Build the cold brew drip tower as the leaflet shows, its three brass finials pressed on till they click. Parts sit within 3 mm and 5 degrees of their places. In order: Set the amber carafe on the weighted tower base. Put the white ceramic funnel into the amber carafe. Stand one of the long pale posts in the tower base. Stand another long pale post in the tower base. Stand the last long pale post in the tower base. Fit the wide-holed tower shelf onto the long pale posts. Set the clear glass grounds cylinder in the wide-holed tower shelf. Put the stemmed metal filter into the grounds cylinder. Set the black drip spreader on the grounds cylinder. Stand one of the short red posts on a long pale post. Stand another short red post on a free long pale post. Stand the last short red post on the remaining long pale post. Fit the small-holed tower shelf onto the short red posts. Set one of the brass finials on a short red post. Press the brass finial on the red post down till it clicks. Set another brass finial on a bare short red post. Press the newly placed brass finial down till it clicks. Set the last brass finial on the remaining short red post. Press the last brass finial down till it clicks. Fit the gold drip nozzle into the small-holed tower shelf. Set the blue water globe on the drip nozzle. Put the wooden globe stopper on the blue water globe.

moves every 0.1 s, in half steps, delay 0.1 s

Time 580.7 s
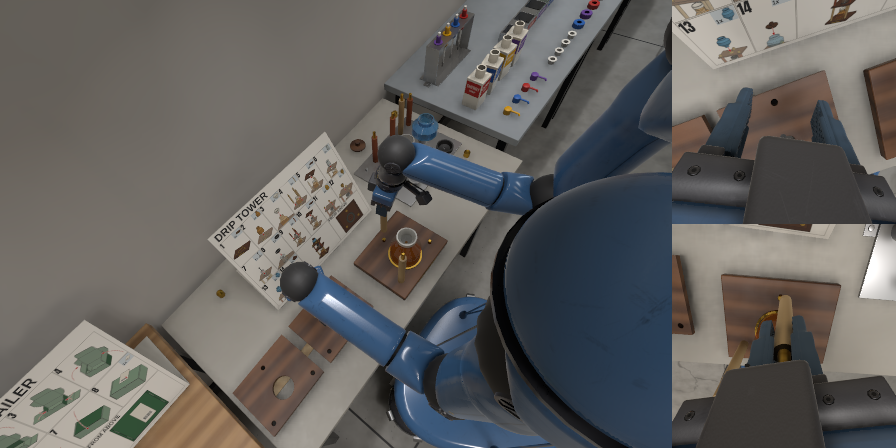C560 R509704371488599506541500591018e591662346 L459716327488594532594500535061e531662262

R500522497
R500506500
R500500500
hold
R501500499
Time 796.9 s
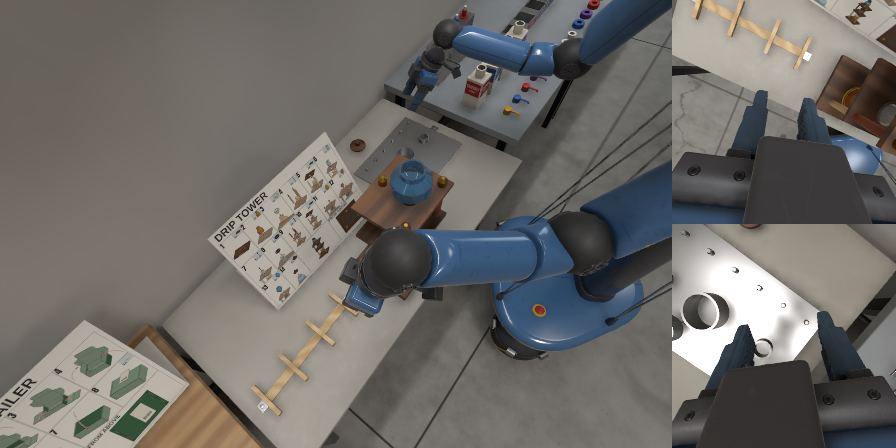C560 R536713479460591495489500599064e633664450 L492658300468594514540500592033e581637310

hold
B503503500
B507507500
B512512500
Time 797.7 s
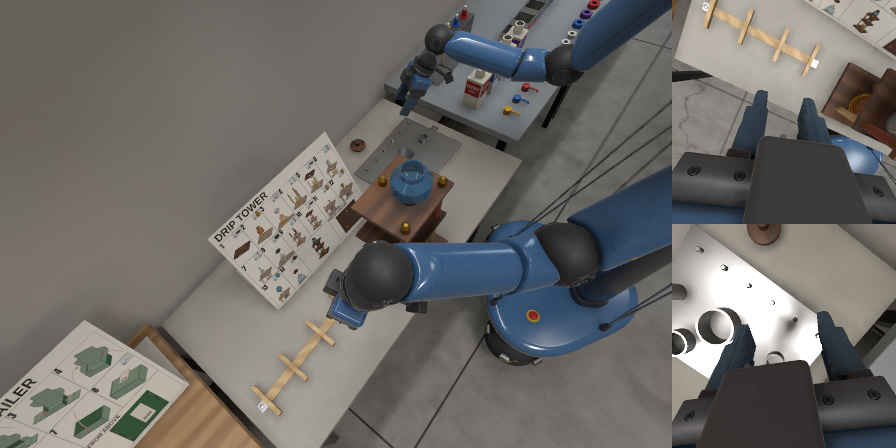C560 R526713472460591496489500599064e621664441 L482658293468594514540500592033e569637302

B529529500
B530530500
B531531500
B531531500
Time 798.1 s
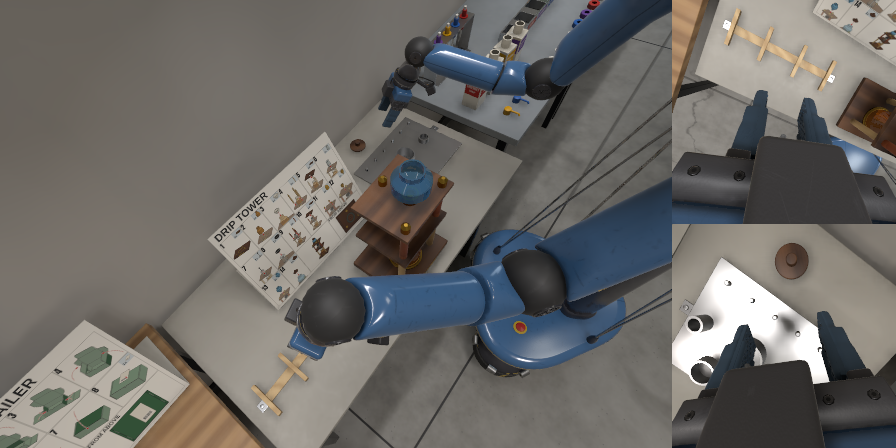C560 R513713463460591496489500599064e610664433 L469658284468594514540500592033e558637293

B530530501
B528528501
B525526500
B522522500
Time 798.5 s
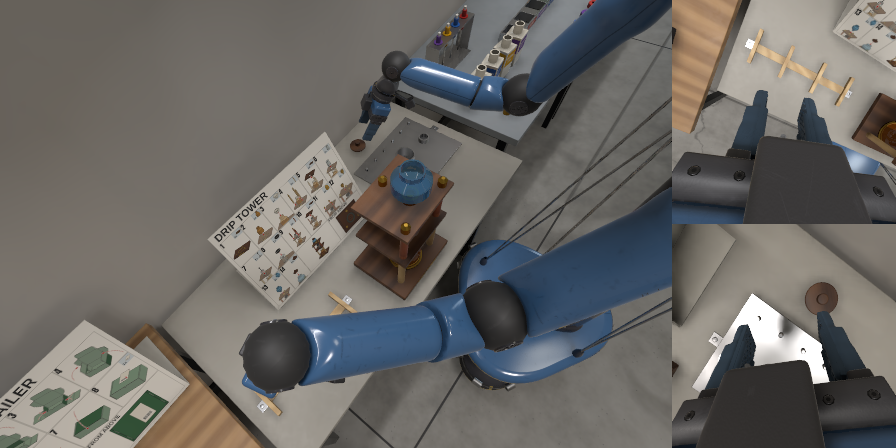C560 R496713450460591496489500599064e592664419 L452658270469594514540500592033e540637280

B519518500
B514514500
B509510500
B505505500
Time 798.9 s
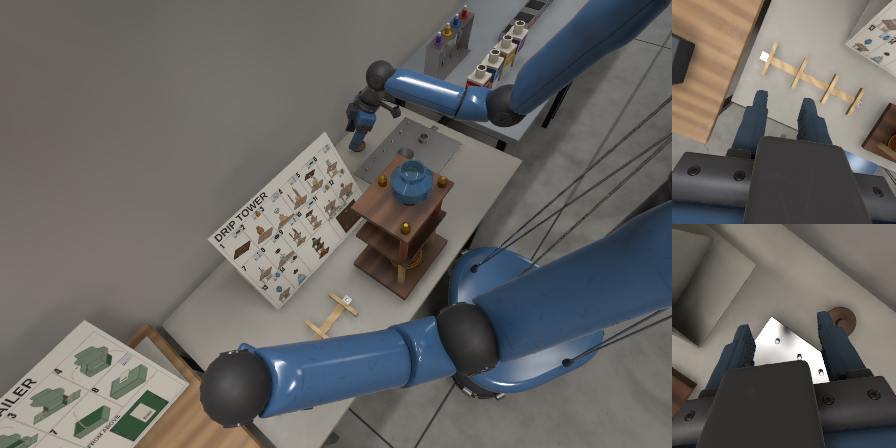C560 R488713444460591496489500599064e585664414 L444658265469594514540500592033e533637275

hold
hold
hold
hold
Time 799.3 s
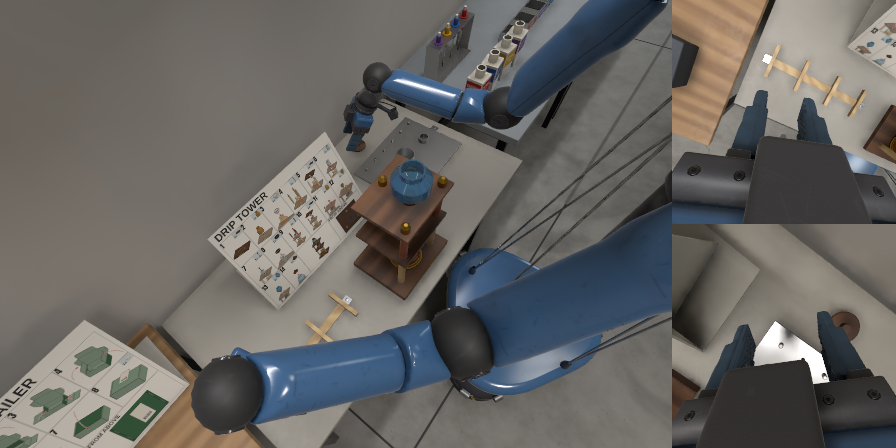C560 R487713443460591496489500599064e584664413 L443658264468594514540500592033e532637274

hold
R501502502
R503512518
R508526539
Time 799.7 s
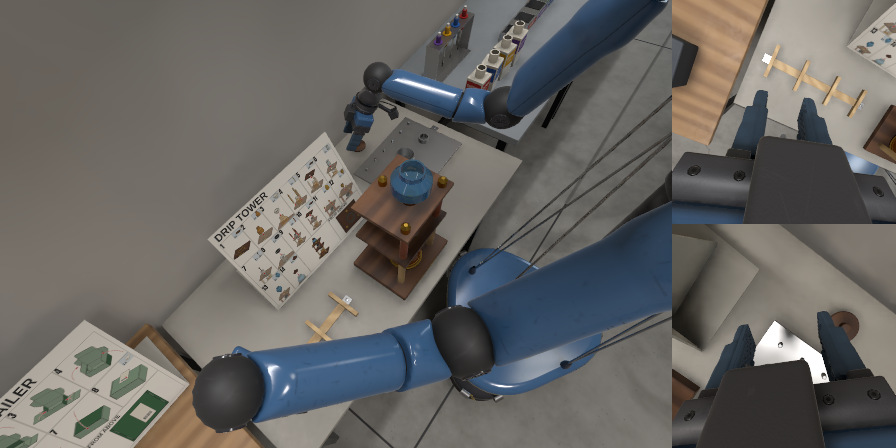C560 R487714443460591496489500599064e583664414 L443658264468594514540500592033e532637274

R512538567
R515546585500502500500
R516556581
R511562566
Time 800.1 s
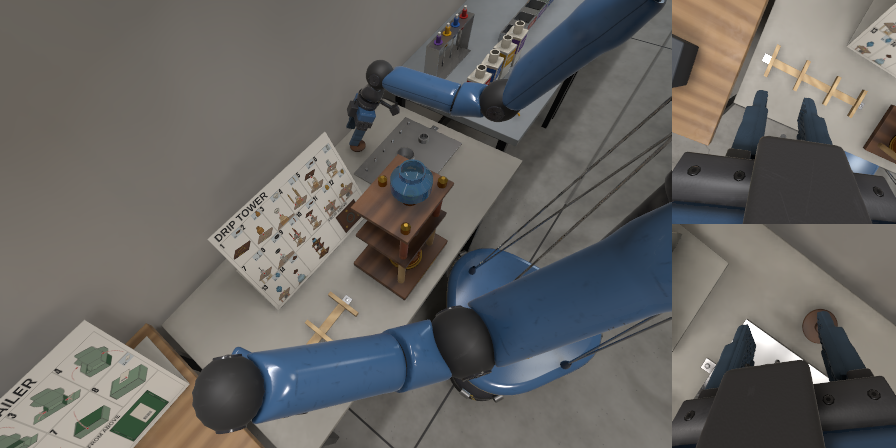C560 R489721456460591496489500599064e582662419 L443658264468594514540500592033e532637274

R507556538
R504542513
R502522501
R502506499
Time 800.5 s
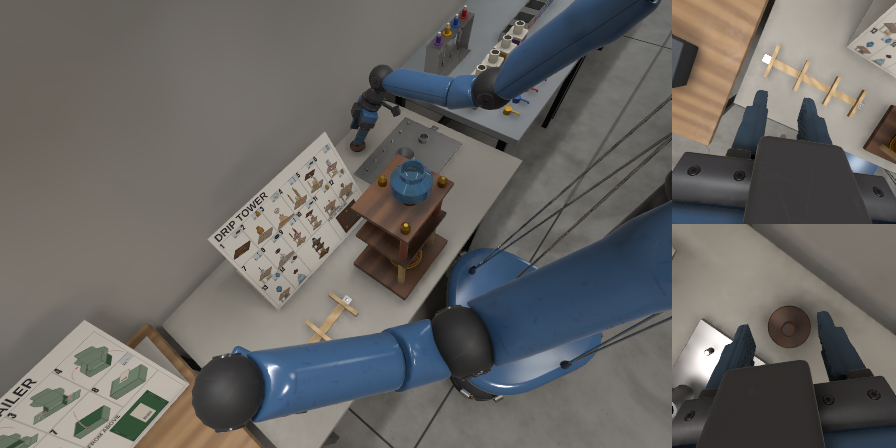C560 R491734466460591496489500599064e578659425 L443658264468594514540500592033e532637274

hold
hold
R502514501500500500473
R502528501
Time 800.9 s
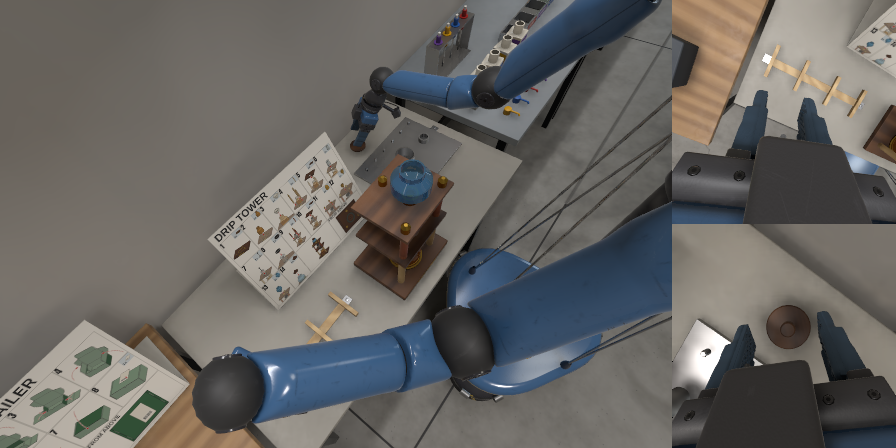C560 R491735466460591496489500599064e578659425 L443658264468594514540500592033e532637274

R502532501
R501530502
R500518500500502500500
hold
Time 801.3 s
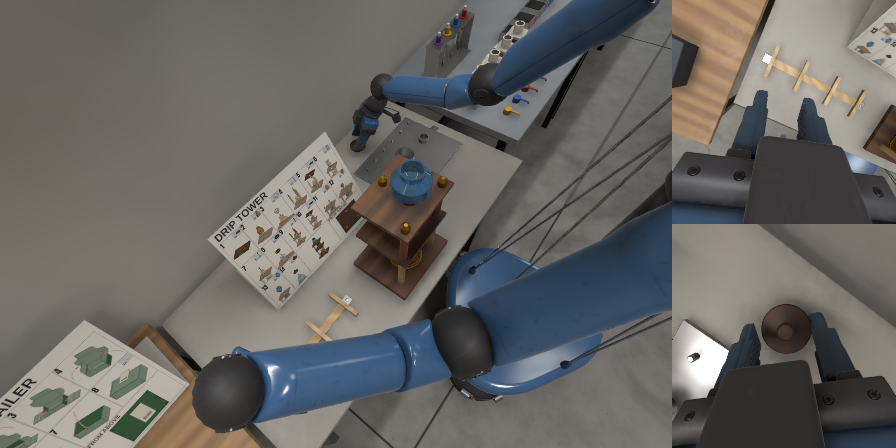C560 R491741466460591496489500599046e576657427 L443658264468594514540500592033e532637274

hold
R502500499
hold
hold
hold
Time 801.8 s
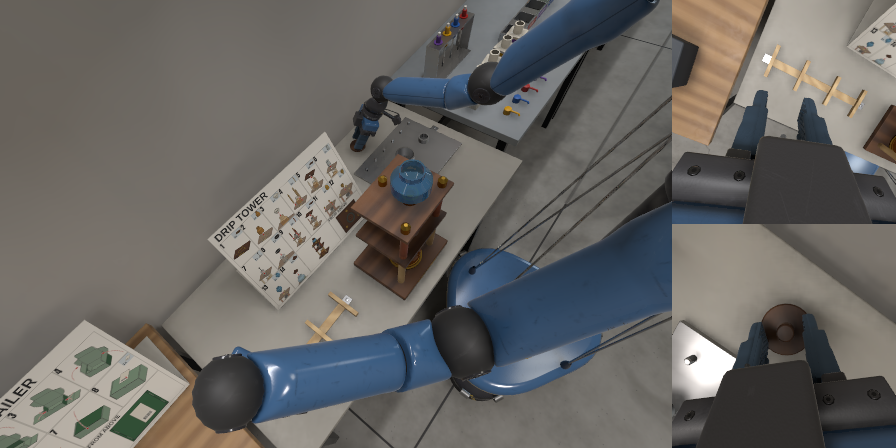C560 R491742466460591496490500600037e576657427 L443658264468594514540500592033e532637274

hold
R500498500500500500463
hold
hold
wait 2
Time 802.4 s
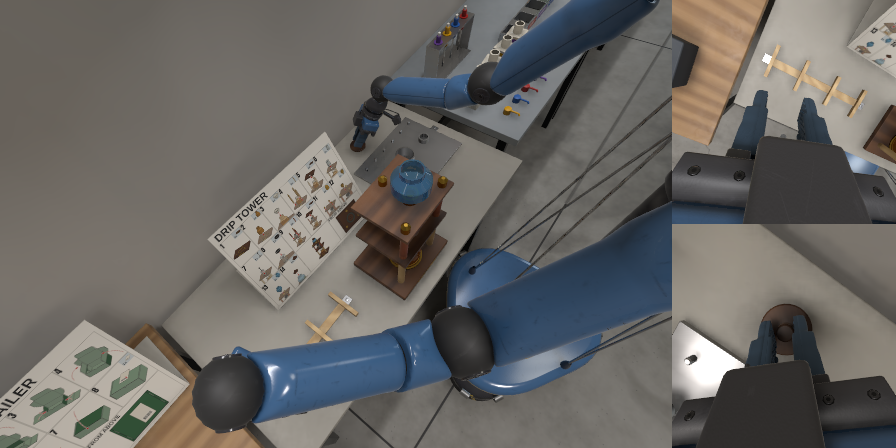C560 R491742466460591496490500600017e576657427 L443658264468594514540500592033e532637274

R500500500
R500496500
R500480500
R501458496
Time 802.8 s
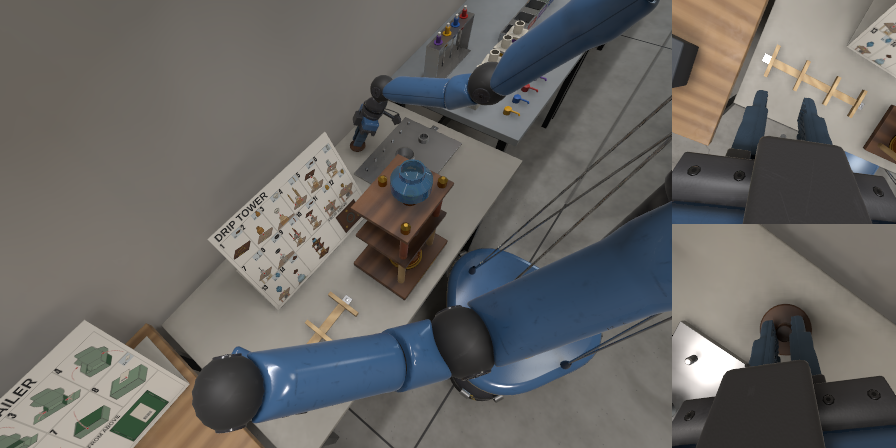C560 R491741466460592496490500600016e576657427 L443658264468594514540500592033e532637274

R499434482
R495418464
R492416446
R491422434
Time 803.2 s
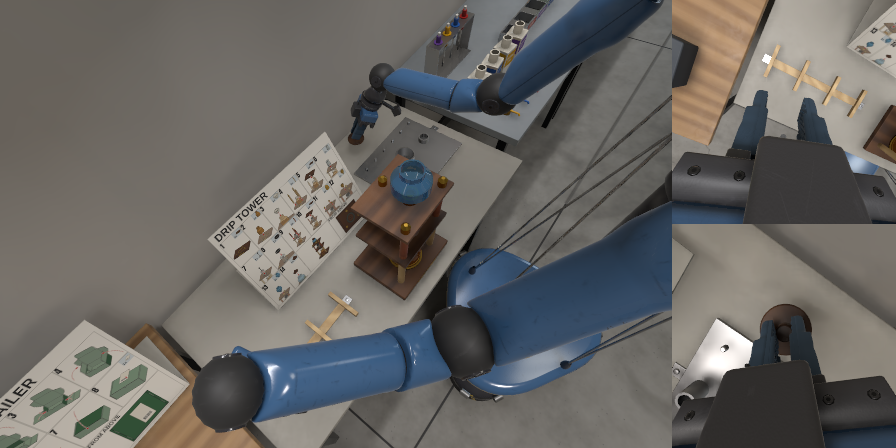C560 R490724459460591497490500600016e582662420 L443658264468594514540500592033e532637274

R490428432
R489434436
R492450452
R495464470
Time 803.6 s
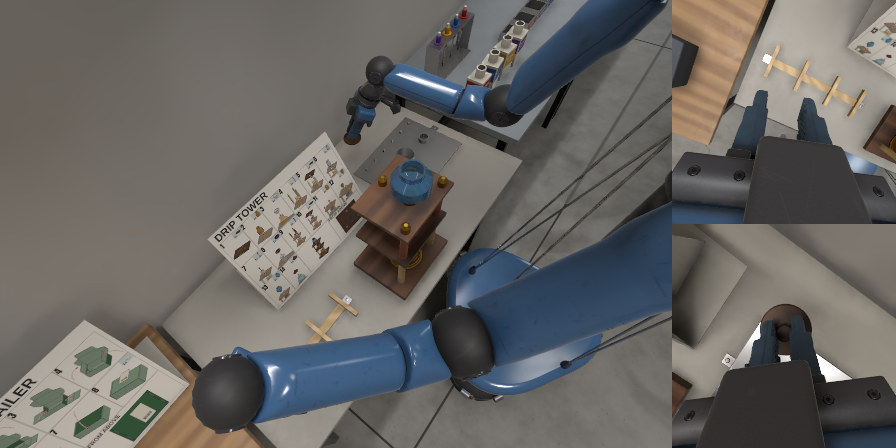C560 R488711446460591497490499600016e584664415 L443658264468594514540500592033e531637274

R498482486
hold
hold
hold
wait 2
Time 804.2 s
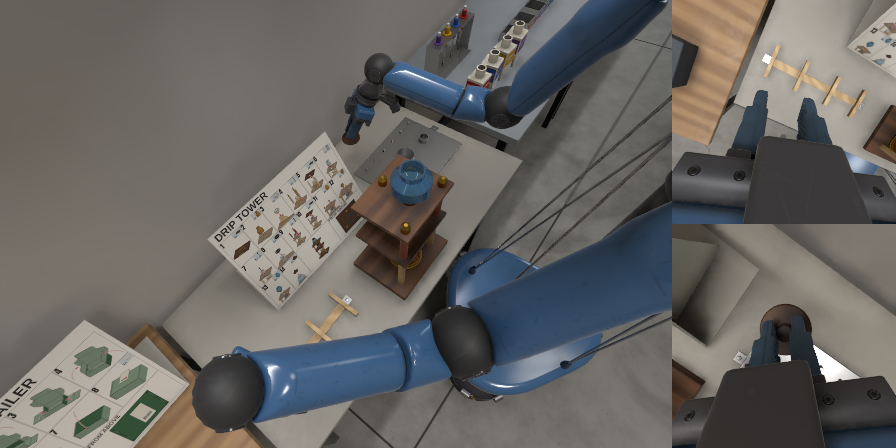C560 R488707444460592496490500600016e584664414 L443658264468594514540500592033e532637274

R502498501
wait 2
R500500500
hold
B497498500
B491494500
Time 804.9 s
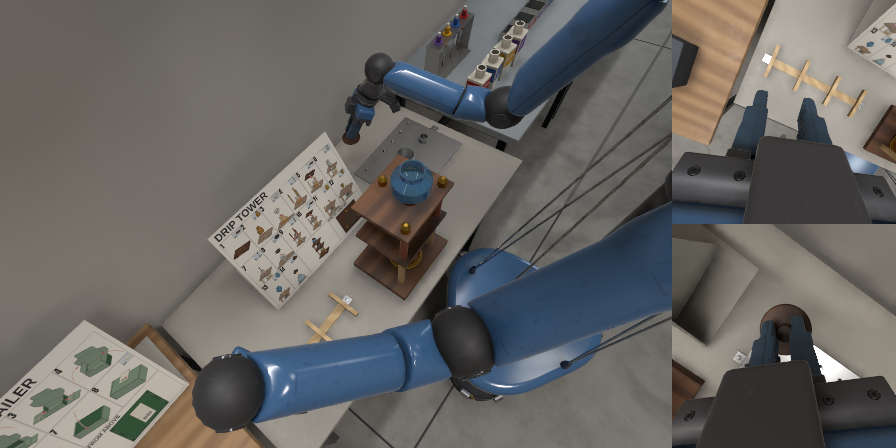C560 R488707444460592496490500600016e584664414 L443658264468594514540500592033e532637274

B482489500
B473484500
B464479500
B457475500
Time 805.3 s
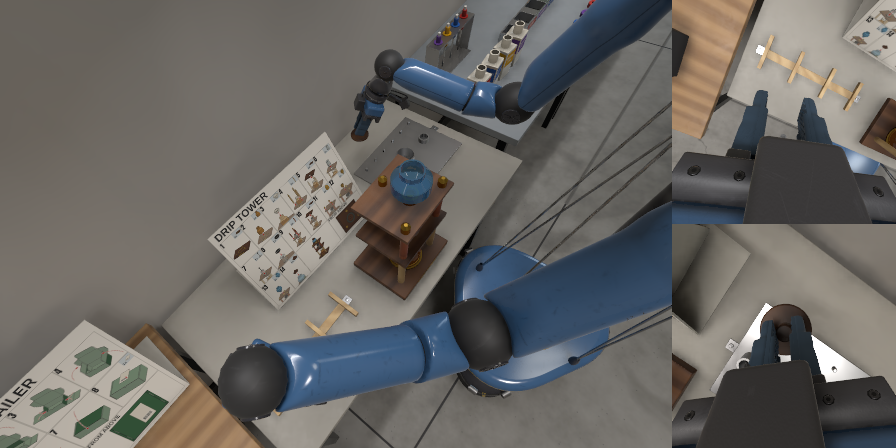C560 R500708449460592496490500600016e596664419 L454659269469594514540500592033e544637279

B453473500
B451471501
B450470501
B450471500
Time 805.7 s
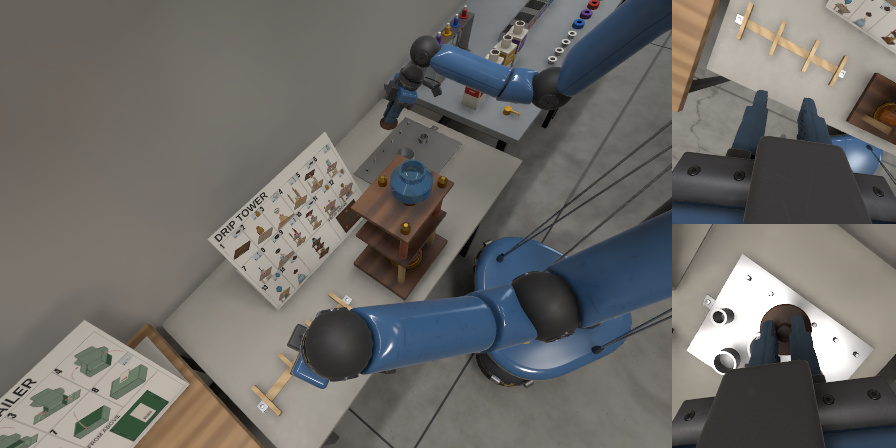C560 R524707458460591496490500600016e620664428 L479658278468594514540500592033e567637288

B452473500
B456475500
B462478501
B470482500
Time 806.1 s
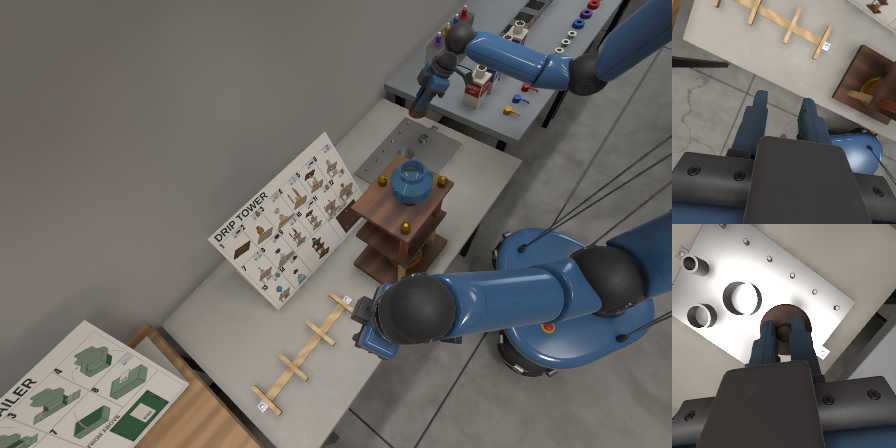C560 R543707466460591496490500600016e636664435 L499657286468594514540500592033e584637295

B478487500
B487492500
hold
hold
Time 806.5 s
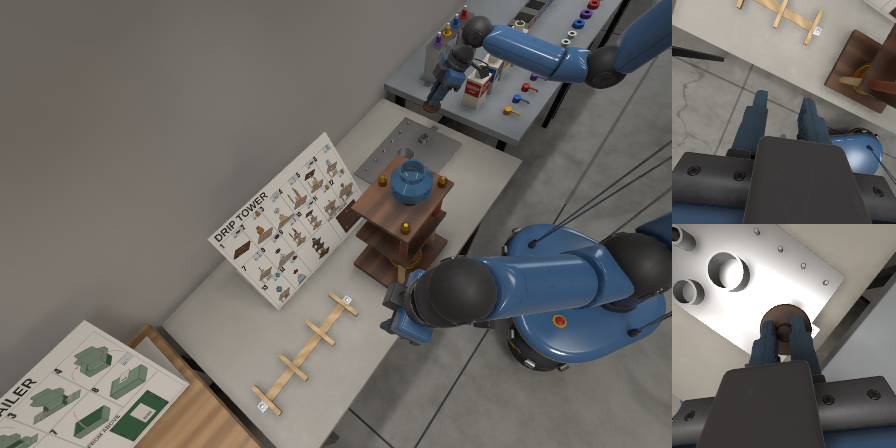C560 R553707470460591496490500599016e648664439 L508657289468594514540500592033e596637299

hold
hold
hold
hold
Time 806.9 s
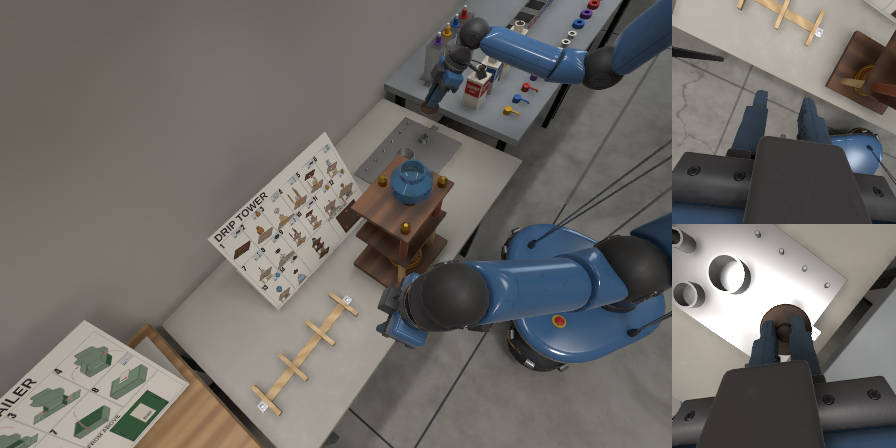C560 R551708469460592496490500599016e647664439 L506658289469594514540500592033e596637299

hold
hold
hold
hold
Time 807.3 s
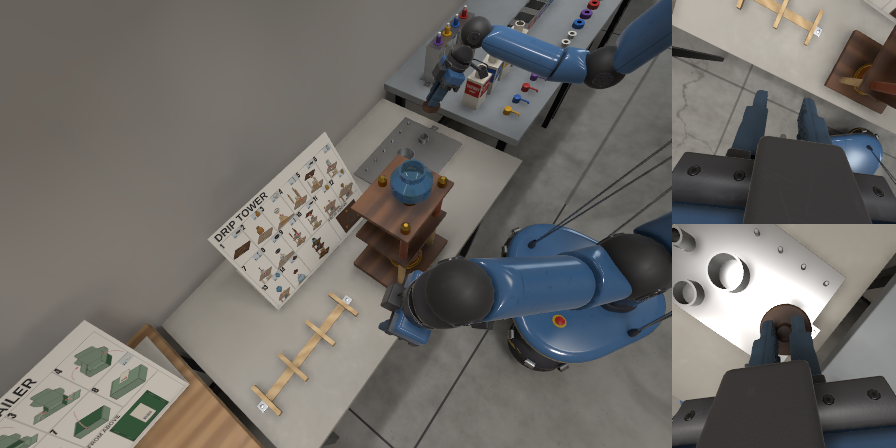C560 R552707469460591496490500599016e648664439 L507658289468594514540500592033e596637299

R497486482
R491472463
R487456441
R480444427
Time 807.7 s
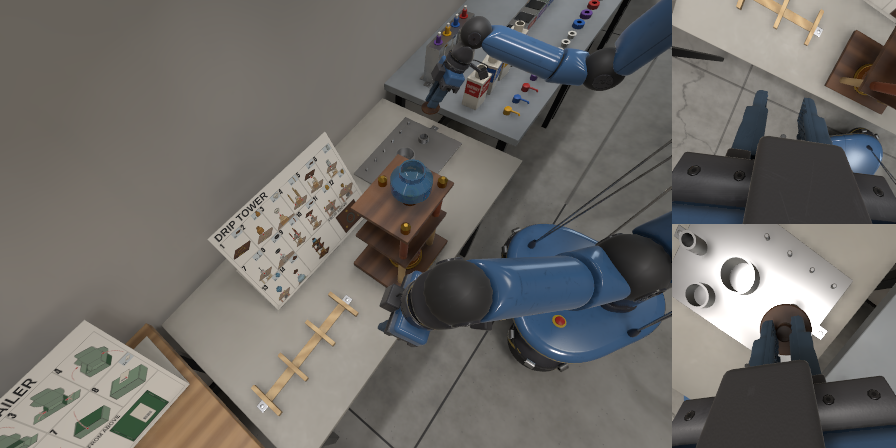C560 R550703464460592496490500600016e647665438 L507658289468594514540500592033e596637299

R478440419
R477438417
R478438419
R479438421
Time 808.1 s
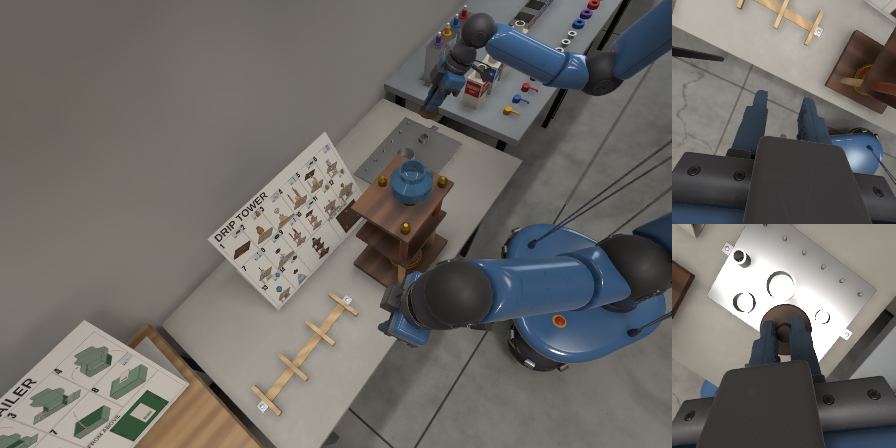C560 R545690446460591497490499600016e644664433 L507658289468594514540500592033e596637299

R480438420
R478438419
R478438419
R480438418
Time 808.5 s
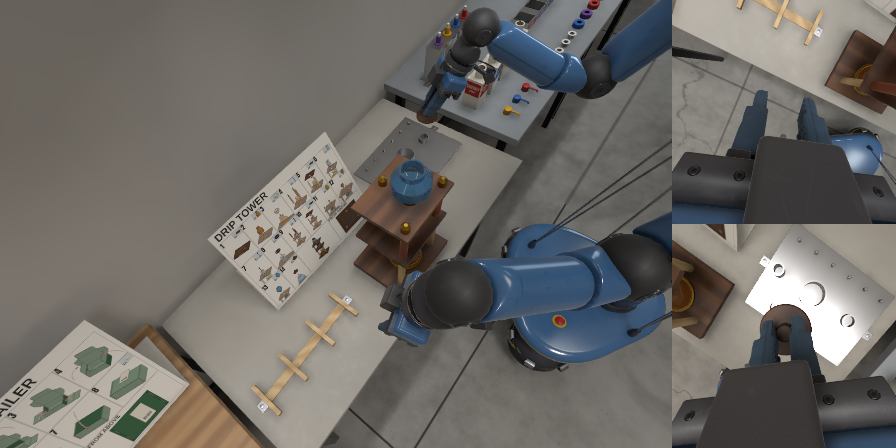C560 R540675426460592496490500600016e634659426 L507658289468594514540500592033e596637299

R480438418
R478440419
R479440421
R480440418
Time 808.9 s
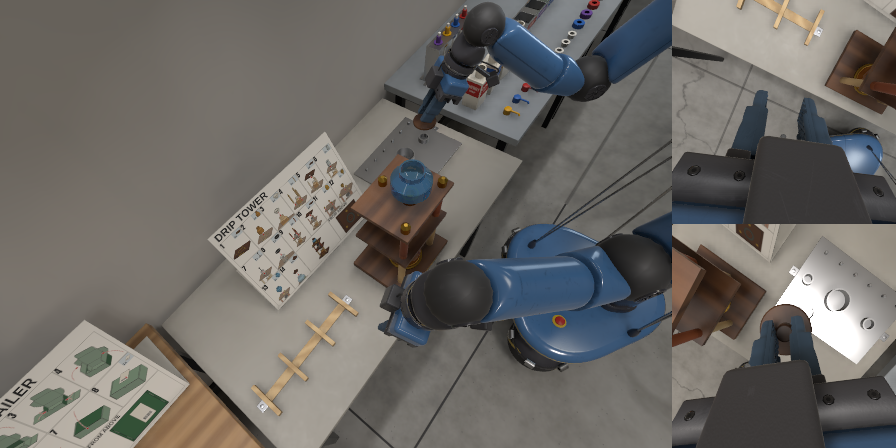C560 R535661408460592496490500600016e625652418 L507658289468594514540500592033e596637299

R480440418
R478440419
R477440417
R479442416
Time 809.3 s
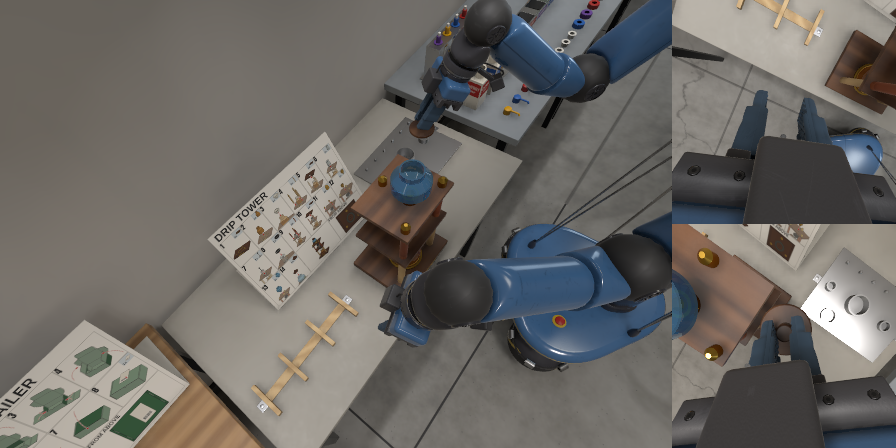C560 R530648389460592496490500600016e616642407 L507658289468594514540500592033e596637299

R479442416
R477444417
R477448415
R479454416
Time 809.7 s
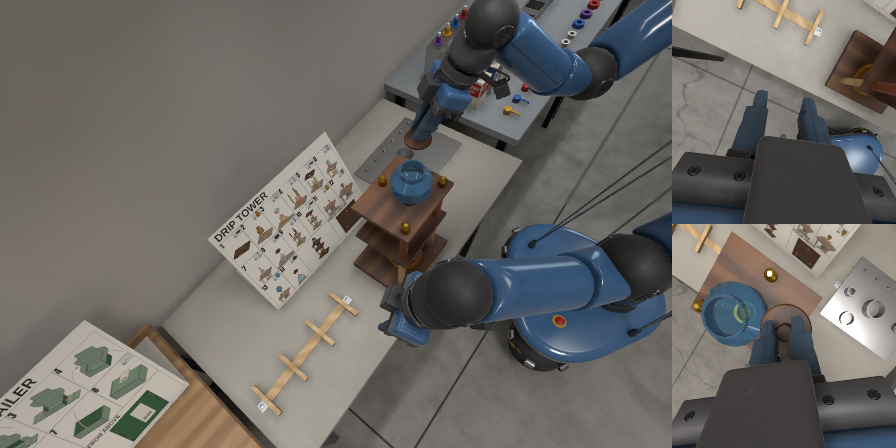C560 R526637373460592496490500600016e611633399 L507658289468594514540500592033e596637299

R483470428
R487488443
R492508467
R497522488
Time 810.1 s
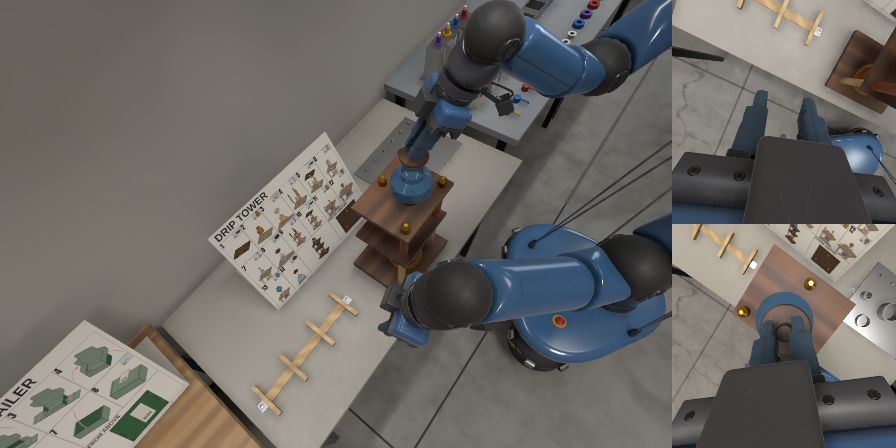C560 R522633358460592496490500600016e607621389 L507658289468594514540500592033e596637299

R499518498
hold
hold
hold
R501508502
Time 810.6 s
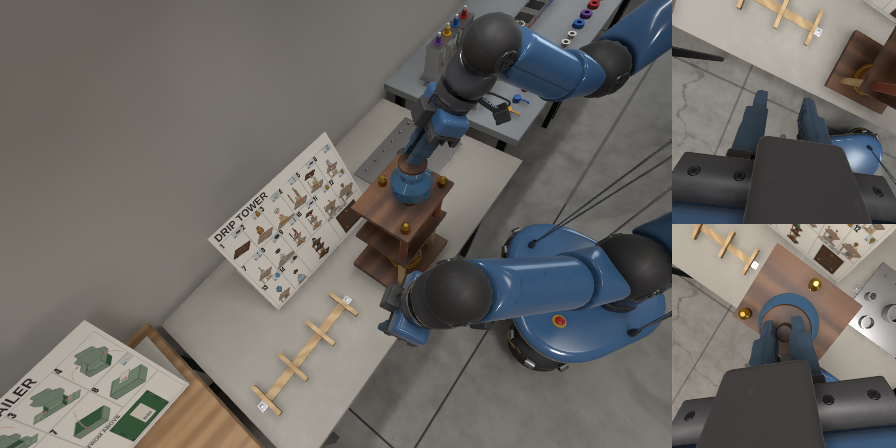C560 R522635357460591496490500600016e608622389 L507658289468594514540500592033e596637299

R501516502
R501516502
R501512502
R500512500
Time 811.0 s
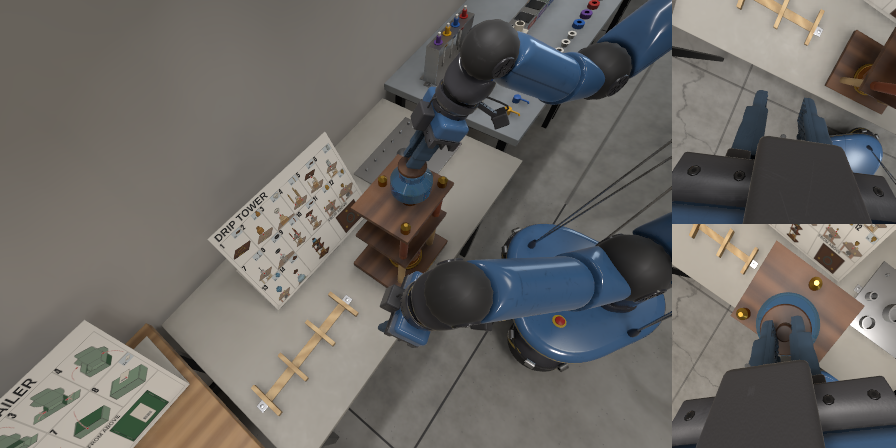C560 R522638358460592496490500600016e609624390 L507658289468594514540500592033e596637299

R502510499
R502506499
hold
hold
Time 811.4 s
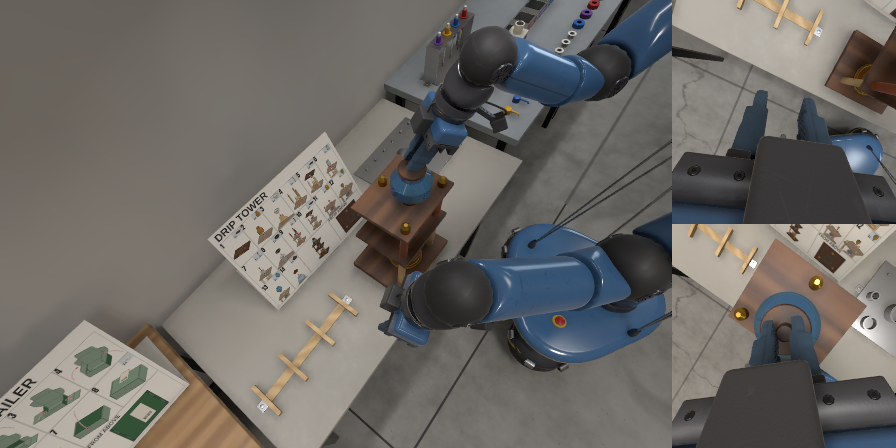C560 R522640358460591496490500600016e609625390 L507658289468594514540500592033e596637299

R500500500500500500513
hold
hold
hold
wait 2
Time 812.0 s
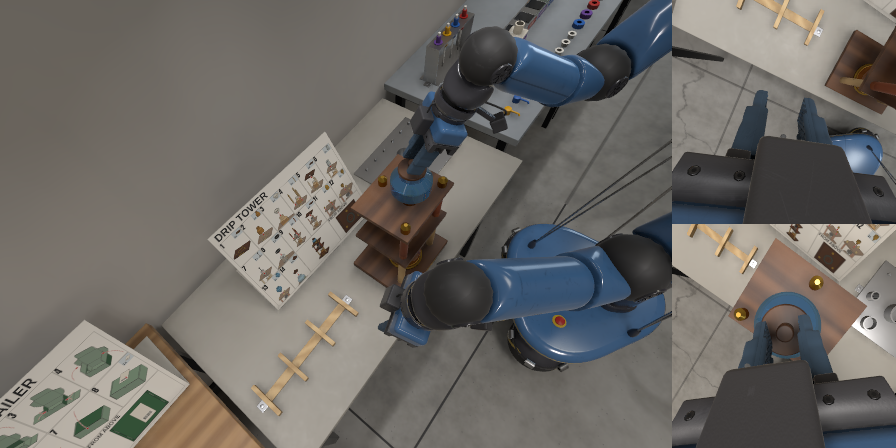C560 R522640358460592496490500600029e609625390 L507658289468594514540500592033e596637299

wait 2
R500478500500500500540
R501458502500500500540
R498448513500500500540
R494448529500500500533
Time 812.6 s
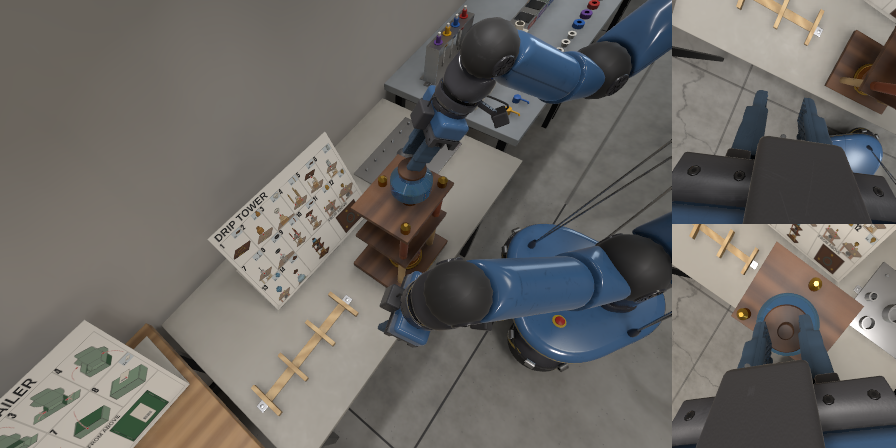C560 R522636358460591496490500599037e608623389 L507658289468594514540500592033e596637299

R489460553
R484474574
R485484567
R489486547
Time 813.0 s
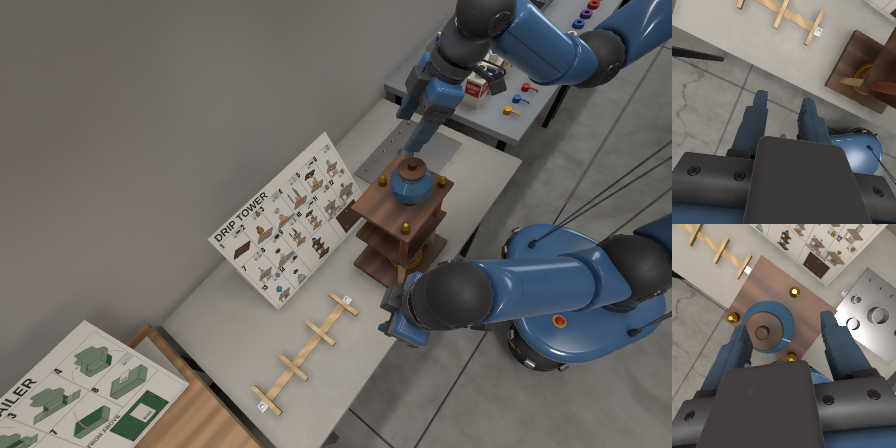C560 R519627370460591496490500599070e604619396 L507658289468594514540500592033e596637299

R496492522
hold
hold
hold
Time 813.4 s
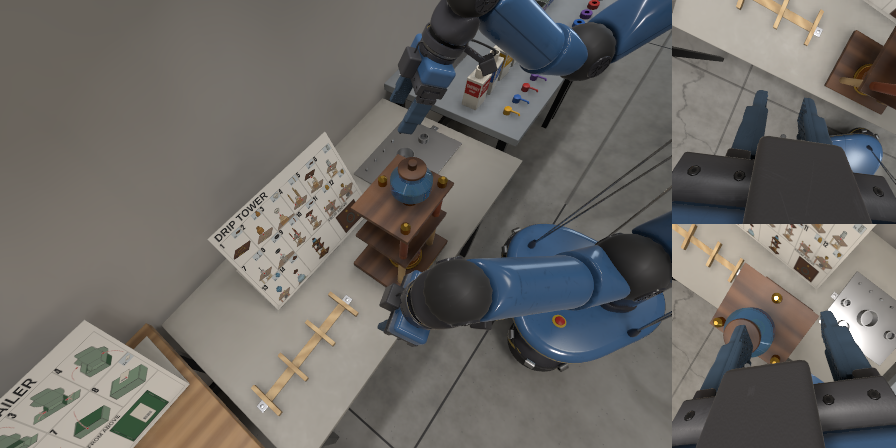C560 R518625375460592496490500599070e603619398 L507658289468594514540500592033e596637299

hold
hold
hold
hold
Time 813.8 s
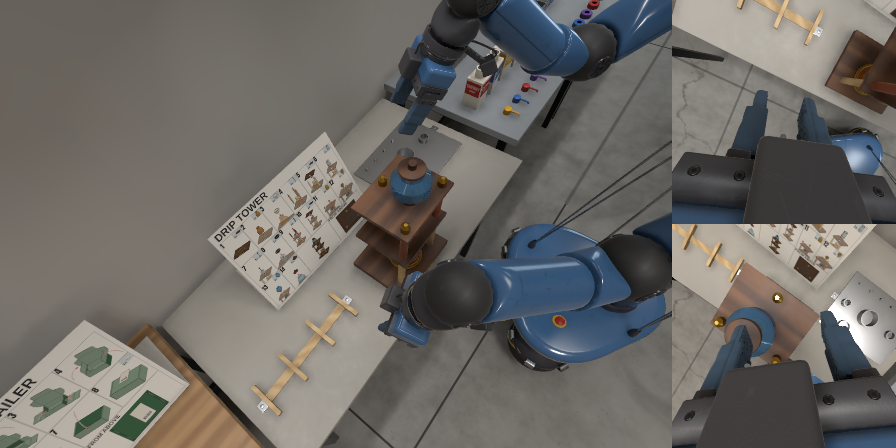C560 R518626375460592496490500599070e603619398 L507658289468594514540500592033e596637299

hold
hold
hold
hold
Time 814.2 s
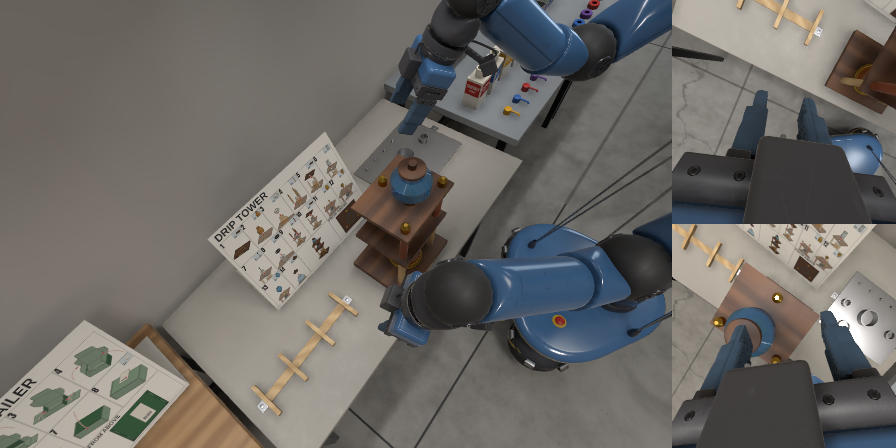C560 R518626375460592496490500599070e603619398 L507658289468594514540500592033e596637299

hold
hold
R500498500
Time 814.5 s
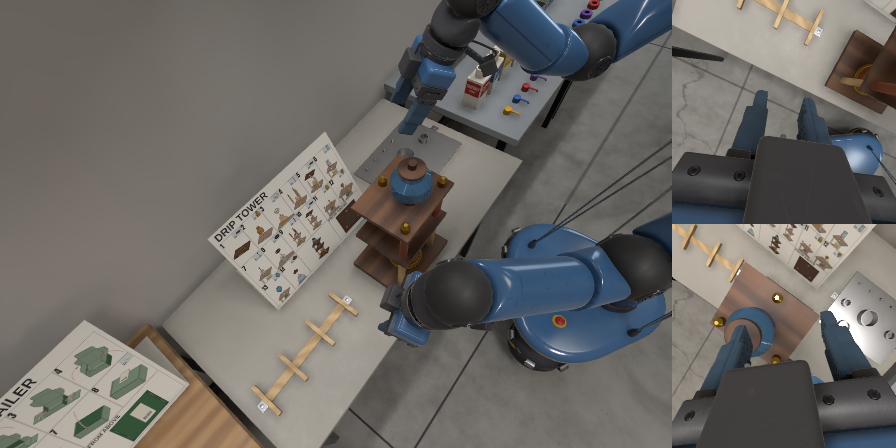C560 R518626375460592496490500599070e603619398 L507658289468594514540500592033e596637299

done
